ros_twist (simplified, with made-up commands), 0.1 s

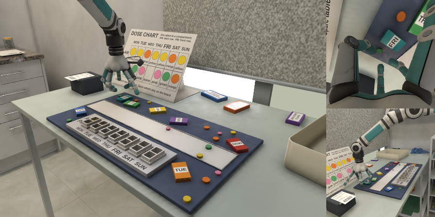R 659 390 49, 0 -1 -100, -97 24 0, 41, tips 0 -28 133, 112 -36 129, 17 23 133, -16 23 132, -113 -37 129. Base. Camera 151 -470 383, 61 69 -40, 75 -66 -1

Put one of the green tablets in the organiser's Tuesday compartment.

twist: {linear: {x: -0.002, y: 0.002, z: -0.037}, angular: {x: 0.00, y: 0.00, z: 0.00}}
gripper: {position: 0.041}
thumb: {thumb_x: 0.000, thumb_y: 0.000, thumb_z: 0.000}
index: {index_x: 0.000, index_y: 0.000, index_z: 0.000}
middle: {middle_x: 0.000, middle_y: 0.000, middle_z: 0.000}
ring: {ring_x: 0.000, ring_y: 0.000, ring_z: 0.000}
little: {little_x: 0.000, little_y: 0.000, little_z: 0.000}
cmd_vel: {linear: {x: 0.000, y: 0.000}, angular: {z: 0.00}}
